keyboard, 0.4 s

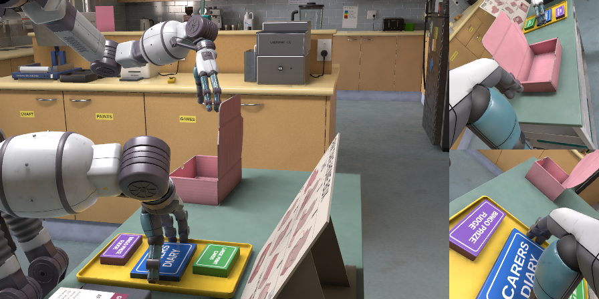R -123 473 951, 6 100 2, 17 -2 99, 119, tips 21 -28 144, 30 137 149, 6 137 150. L -65 293 1670, 0 100 0, -29 0 96, 119, tips 21 13 152, 30 -130 153, 5 -130 155. Base. Camera 1269, 0 26 97, 100 2 0

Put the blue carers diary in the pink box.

R> thumb 0 6 5 index -1 1 0 middle 0 -2 0
